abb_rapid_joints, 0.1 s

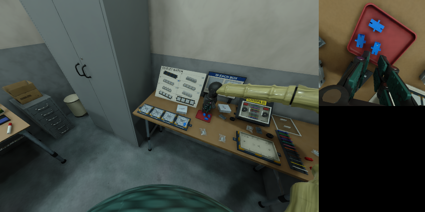R joints 112 58 54 102 88 66 -119, 777 -397 847, 19 -6 -98, 31 95 0, 20. Torso joints 578. Base. Camera 135 -3 1436, 76 -2 -65, -2 -100 0
MoveAbsJ [112.3,57.9,54.4,102.5,87.6,65.5,-118.5], vmax, fine, tool0;
g_MoveTo 20.0;
Set_torso [577.9];
Set_base [0.0,0.0,0.0];

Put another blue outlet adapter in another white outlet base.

MoveAbsJ [111.4,57.9,54.5,102.3,87.1,65.1,-118.4], vmax, fine, tool0;
Set_base [0.2,0.0,0.0];
